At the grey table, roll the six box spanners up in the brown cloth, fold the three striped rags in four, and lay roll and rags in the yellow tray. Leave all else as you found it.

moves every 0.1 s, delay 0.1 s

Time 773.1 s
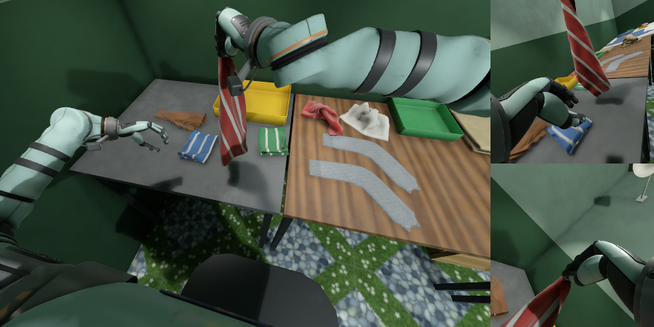C554 R484536351459569559461428558000t510534604i517533602m502541606e585527288 L428601344549586488430531436022t513478604i518443605m504443605e378578265 E514549

B498538500
B498534500
B498530500
B499526500
B499522500
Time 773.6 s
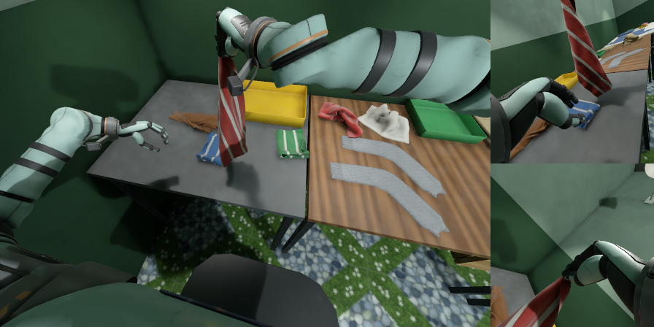C554 R486542352459569559462428558000t510534604i517533602m502541606e586532289 L430606345549586488430531436022t513478604i518443605m504443605e378583266 E514549

B499517500
B499512500
B500508500
hold
hold
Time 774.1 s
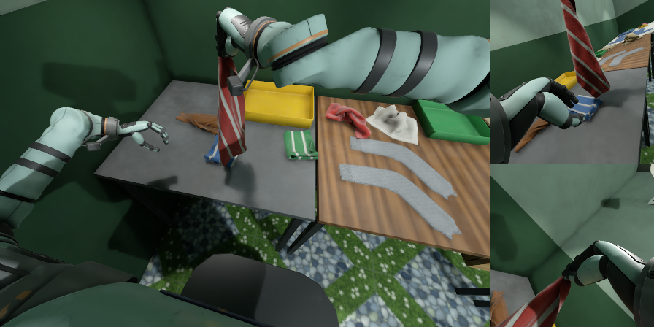C554 R489538354459569559461428558000t510534604i517533602m502541606e588528292 L432602347549586488430531436022t513478604i518443605m504443605e380579268 E514549

hold
hold
hold
hold
hold
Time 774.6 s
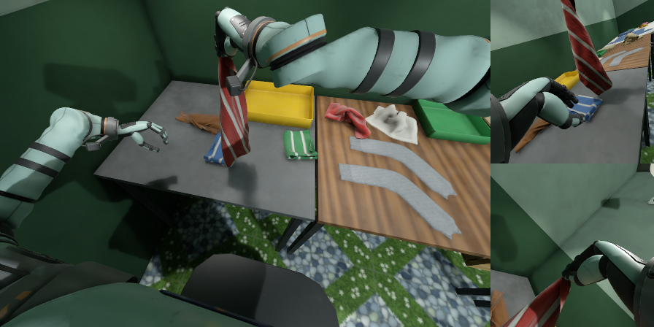C554 R487540352459569559461428558000t510534604i517533602m502541606e585530290 L431605345549586488430531436022t513478604i518443605m504443605e378582266 E514549

hold
hold
hold
hold
hold
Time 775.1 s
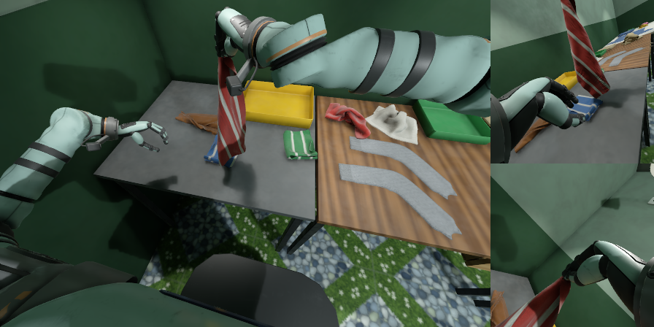C554 R487540352459569559461428558000t510534604i517533602m502541606e585530290 L431605345549586488430531436022t513478604i518443605m504443605e378582266 E514549

hold
hold
hold
hold
hold
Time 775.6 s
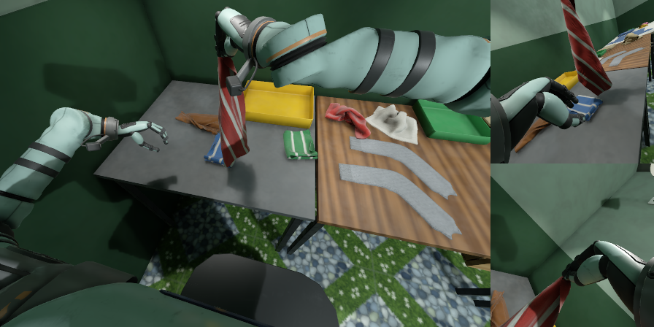C554 R487540352459569559461428558000t510534604i517533602m502541606e585530290 L431605345549586488430531436022t513478604i518443605m504443605e378582266 E514549

hold
hold
hold
hold
hold
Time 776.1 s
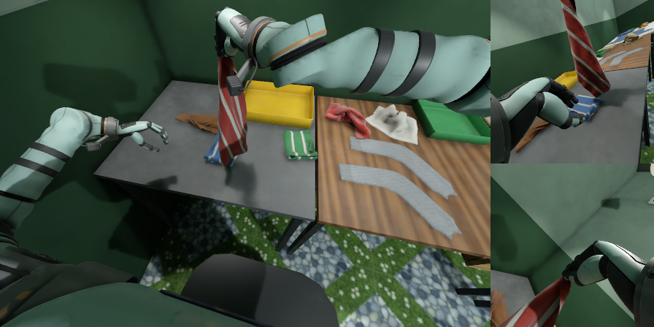C554 R487540352459569559461428558000t510534604i517533602m502541606e585530290 L431605345549586488430531436022t513478604i518443605m504443605e378582266 E514549

hold
hold
hold
hold
hold
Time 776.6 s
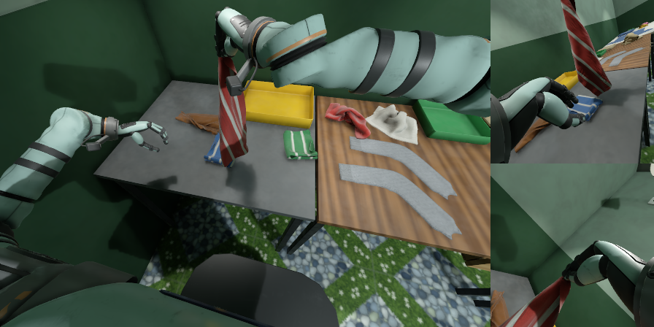C554 R487540352459569559461428558000t510534604i517533602m502541606e585530290 L431605345549586488430531436022t513478604i518443605m504443605e378582266 E514549

hold
hold
hold
hold
hold
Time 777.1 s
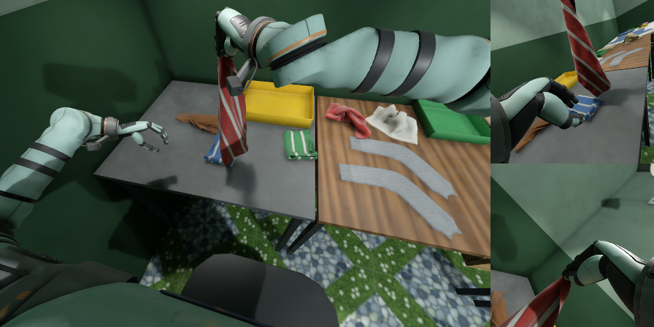C554 R487540352459569559461428558000t510534604i517533602m502541606e585530290 L431605345549586488430531436022t513478604i518443605m504443605e378582266 E514549

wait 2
R505499497500498500500 L504498499499500500500t500505500i500495500m500495500
R510499496500496500500 L508498499498500499500t500509500i500491500m500491500
R518499494500494500500 L514497500496500498500
R525500493500491500500 L519497500495500498500
R529501492500488500500 L523497500494500498500
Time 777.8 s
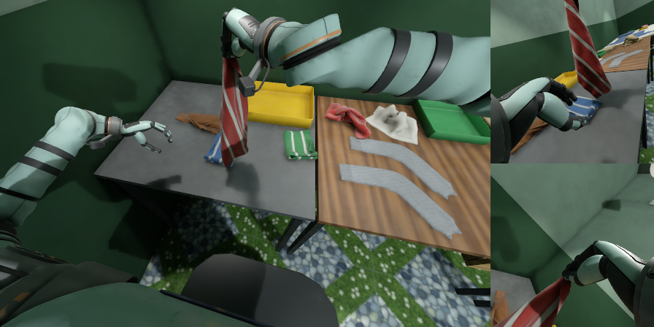C554 R491540351456570557458428555000t510534604i517533602m502541606e591530288 L434605346550585485430530435036t513485604i518436605m504436605e379582268 E514549

R531501491500487499500 L525497500493500497500
R532501490500487499500 L525497500493499497500
R532501490499487500500 L525497501493499497500
R531501491499487500500 L525498501492500496500
R531501492499487499500 L525498501492500496500
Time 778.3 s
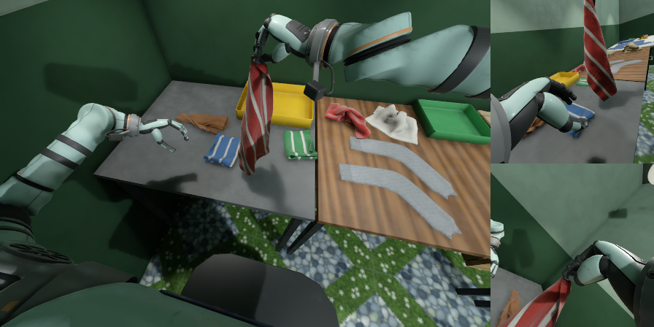C554 R507542346445570545446429544000t510534604i517533602m502541606e606526277 L447604346555580474432524431040t513487604i518435605m504434605e381582275 E514549

R530502492499487499500 L524497502493499497500
R528504491499488499500e505484486 L523497502494499497500
R526506492499488499500 L523498502494499497500
R526507493499487499500 L523498503493499497500
R525508493500487498500 L522498504493498497500
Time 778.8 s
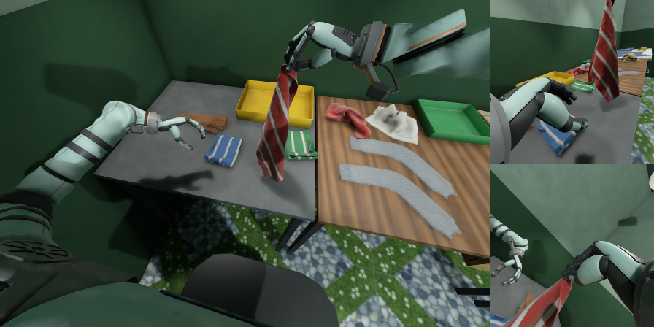C554 R523544342437571530436430531000t510535604i517533602m502541606e611515267 L461603347560571464434518427040t513487604i518435605m504434605e386584282 E514549

R524508493500488498500 L521498504494498497500
R524507492499488499500 L521497503494499497500
R524507492499488499500 L522497503493499497500
R522507493499489498500 L520498503494498497500
R519506494499490499500 L517498502495498497500
